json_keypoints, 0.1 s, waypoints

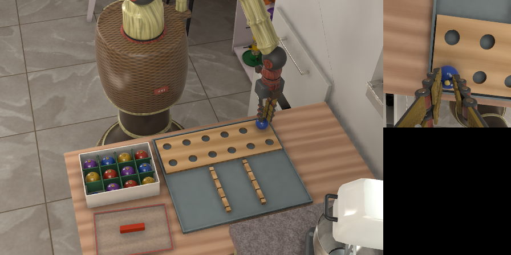R 547 265 82, 0 1 -100, 1 -100 -1, 19. Base. Camera 1717 -641 1557, -61 31 -73, 43 90 3
{"arm": {"points": [547.7, 264.5, 202.3, 546.9, 284.6, 82.4, 547.4, 245.9, 82.2]}, "base": [0.0, 0.0, 0.000]}

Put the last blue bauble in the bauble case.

{"arm": {"points": [547.6, 264.5, 198.3, 547.0, 279.6, 78.4, 547.3, 250.9, 78.2]}, "base": [0.8, -0.5, 0.000]}
